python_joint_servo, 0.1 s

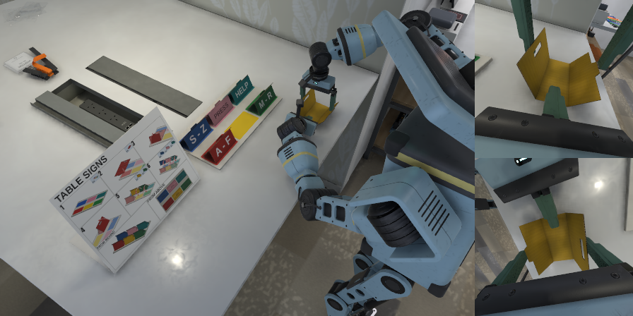R joints 104 34 -116 82 104 -74 -53, 492 -238 72, -11 -2 -99, 99 11 -12, 110. L joints 43 -11 -38 61 61 -53 123, 490 -194 15, 15 -86 -48, -99 -17 0, 0. Torso joints 519. Base. Camera -51 844 1141, 42 -48 -77, -75 -66 0
right.servo_j([1.820, 0.599, -2.033, 1.440, 1.810, -1.296, -0.924])
right.gripper.move(0.110)
left.servo_j([0.752, -0.190, -0.658, 1.057, 1.069, -0.925, 2.155])
left.gripper.move(0.000)
torso.move(0.519)
base.move(0.000, 0.000, 0.000)

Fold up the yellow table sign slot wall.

right.servo_j([1.816, 0.596, -2.032, 1.431, 1.810, -1.296, -0.929])
left.servo_j([0.755, -0.192, -0.665, 1.037, 1.058, -0.928, 2.158])
